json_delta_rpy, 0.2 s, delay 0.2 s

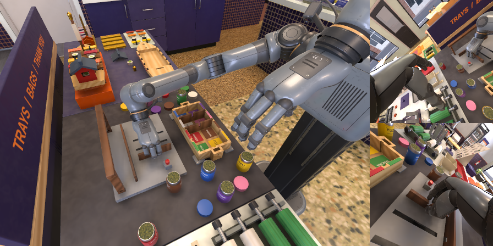R 659 -183 51, 0 0 -100, 2 100 0, 17, tips 17 31 124, 25 65 124, 6 63 125, -13 40 66. L 483 72 375, 0 0 -100, -100 0 0, 96, tips 17 13 122, 29 -106 123, 6 -107 125, -18 -107 121. Base. Camera 726 222 620, -30 -62 -73, -91 43 1

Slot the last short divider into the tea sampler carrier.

{"right": {"grip": 0.03, "thumb": {"thumb_x": 0.0, "thumb_y": 2.9, "thumb_z": 0.0}, "index": {"index_x": -0.2, "index_y": -2.5, "index_z": 0.0}, "middle": {"middle_x": 0.0, "middle_y": -4.0, "middle_z": 0.1}}}
